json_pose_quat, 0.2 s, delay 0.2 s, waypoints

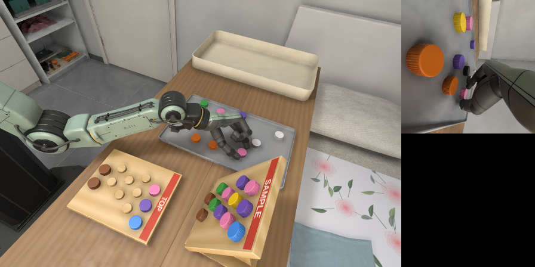R 755 331 24, 74 -24 -62, 33 94 3, 19, tips 19 29 148, 20 83 150, 8 52 89, -13 48 79. Base. Camera 768 -104 574, -21 61 -76, 92 39 5
{"arm": {"position": [0.755, 0.331, 0.024], "rotation": [0.430, 0.156, 0.887, -0.060], "gripper": 0.019, "thumb": [0.019, 0.029, 0.148], "index": [0.020, 0.083, 0.150], "middle": [0.008, 0.052, 0.089], "ring": [-0.013, 0.048, 0.079]}, "base": [0.000, 0.000, 0.000]}

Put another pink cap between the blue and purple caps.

{"arm": {"position": [0.755, 0.330, 0.021], "rotation": [0.431, 0.155, 0.887, -0.061], "gripper": 0.011, "thumb": [0.020, 0.034, 0.148], "index": [0.021, 0.077, 0.150], "middle": [0.007, 0.052, 0.089]}}
